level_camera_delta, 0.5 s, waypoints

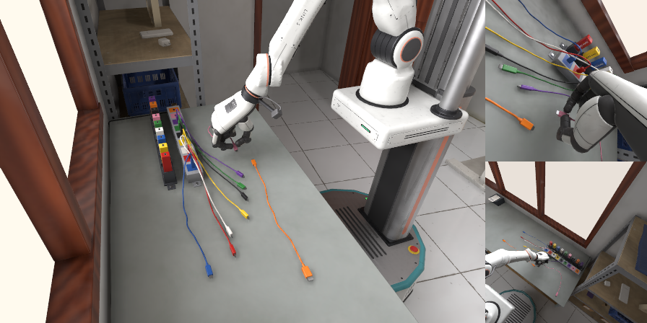R -28 611 886, 9 95 30, -96 16 -22, 0, tips 24 51 155, 26 79 157, 9 64 89, -15 61 79, -32 59 72. Base. Camera 651, 0 61 80, 100 0 0

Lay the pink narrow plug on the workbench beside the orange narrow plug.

R500509494499501504501t501505498i501496498m500500500r501500500l500500500 B500500500
